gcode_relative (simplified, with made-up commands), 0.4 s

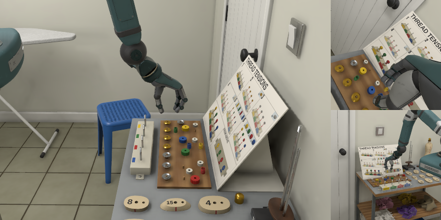R 569 51 139, 0 0 -100, 100 7 0, 34, tips 15 22 124, 21 71 126, 4 72 125. Camera 329 -836 615, 22 86 -46, 97 -25 0

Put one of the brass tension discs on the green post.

G91 G1 X-0.9 Y2.9 Z-17.7 A0.1 B0.0 C0.3 S33.8
